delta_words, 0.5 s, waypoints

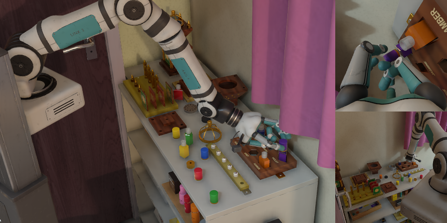R 271 1030 1324, 83 49 -28, 16 27 95, 30, tips 0 -26 147, -21 7 87, -10 -14 112, -16 22 147, -39 -13 146. Base. Camera 1115, -4 55 83, 100 8 0

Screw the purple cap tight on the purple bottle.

R right 2 up 2 near 4 tipaway 1 ccw 32 tipleft 7 open 2t500500500i501499506m498497493r500500500l500500500
